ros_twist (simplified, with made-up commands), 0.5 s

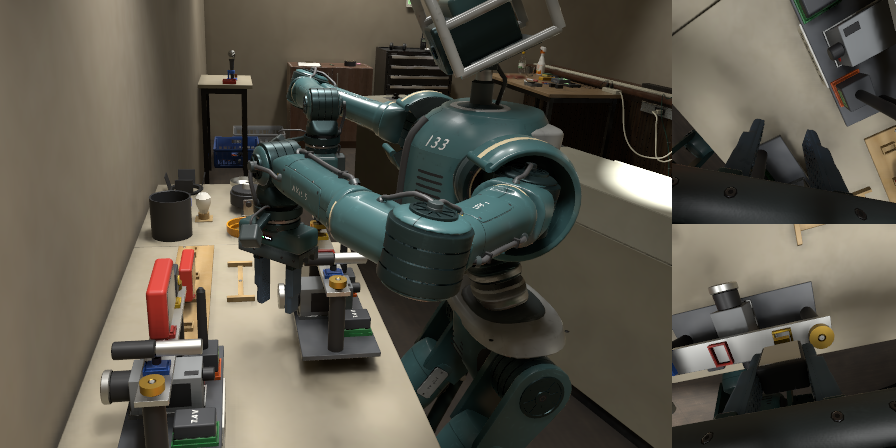R 281 -137 227, 0 1 -100, -1 -100 -1, 39. L 389 178 200, 1 -1 -100, 73 -68 1, 42. Base. Camera 453 989 628, -17 -92 -35, -99 17 4

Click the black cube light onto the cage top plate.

right_twist: {linear: {x: -0.004, y: 0.000, z: -0.030}, angular: {x: 0.00, y: 0.00, z: 0.00}}
right_gripper: {position: 0.029}
left_twist: {linear: {x: 0.000, y: 0.000, z: 0.000}, angular: {x: 0.00, y: 0.00, z: 0.00}}
left_gripper: {position: 0.042}
cmd_vel: {linear: {x: 0.000, y: 0.000}, angular: {z: 0.000}}
